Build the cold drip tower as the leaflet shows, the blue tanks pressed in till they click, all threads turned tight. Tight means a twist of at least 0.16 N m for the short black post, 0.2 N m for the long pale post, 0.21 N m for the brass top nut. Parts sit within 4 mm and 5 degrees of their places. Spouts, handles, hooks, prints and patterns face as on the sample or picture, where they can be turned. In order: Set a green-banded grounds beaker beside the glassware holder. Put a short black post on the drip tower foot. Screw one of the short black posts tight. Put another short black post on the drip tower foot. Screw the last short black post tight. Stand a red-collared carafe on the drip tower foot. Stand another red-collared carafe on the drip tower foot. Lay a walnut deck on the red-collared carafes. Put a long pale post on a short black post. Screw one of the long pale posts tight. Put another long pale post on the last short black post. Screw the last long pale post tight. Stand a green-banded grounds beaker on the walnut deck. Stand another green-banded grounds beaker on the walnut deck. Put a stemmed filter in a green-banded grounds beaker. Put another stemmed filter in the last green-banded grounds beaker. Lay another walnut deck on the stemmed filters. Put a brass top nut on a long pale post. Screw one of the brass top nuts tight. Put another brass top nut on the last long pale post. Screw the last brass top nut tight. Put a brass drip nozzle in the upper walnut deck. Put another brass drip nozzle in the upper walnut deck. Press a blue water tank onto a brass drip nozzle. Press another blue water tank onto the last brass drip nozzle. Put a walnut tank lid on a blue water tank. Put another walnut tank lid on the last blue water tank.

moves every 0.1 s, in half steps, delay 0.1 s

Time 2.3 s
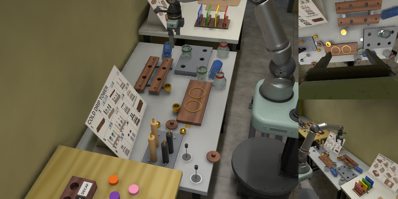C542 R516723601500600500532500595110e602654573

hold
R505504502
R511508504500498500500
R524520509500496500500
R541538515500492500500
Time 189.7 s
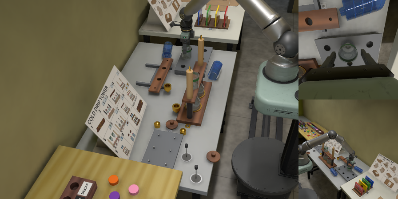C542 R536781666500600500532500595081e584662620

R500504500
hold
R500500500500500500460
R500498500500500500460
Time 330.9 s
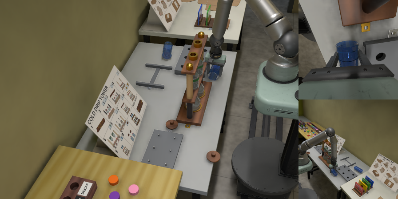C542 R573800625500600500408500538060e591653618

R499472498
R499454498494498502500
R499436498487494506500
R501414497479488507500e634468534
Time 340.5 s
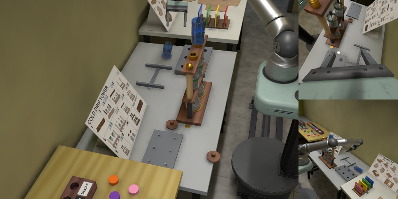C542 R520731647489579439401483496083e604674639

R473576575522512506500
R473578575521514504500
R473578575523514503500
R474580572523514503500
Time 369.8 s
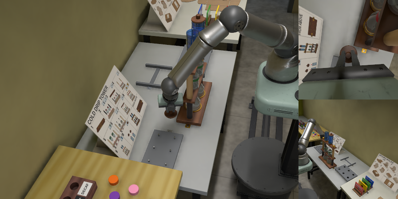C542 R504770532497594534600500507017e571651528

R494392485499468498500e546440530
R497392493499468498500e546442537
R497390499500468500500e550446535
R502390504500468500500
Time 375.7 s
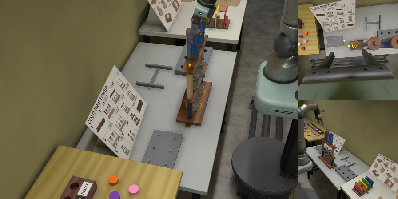C542 R530668529468594511532500595090e633616556

hold
hold
hold
hold
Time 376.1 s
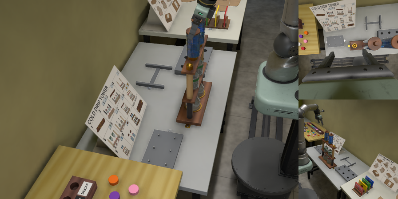C542 R530668529468594511532500595090e633616556

hold
hold
hold
hold
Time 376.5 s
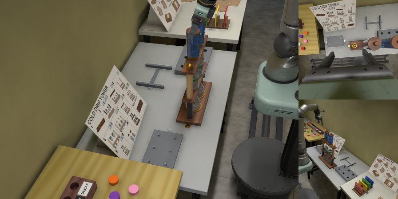C542 R530668529468594511532500595090e633616556

done
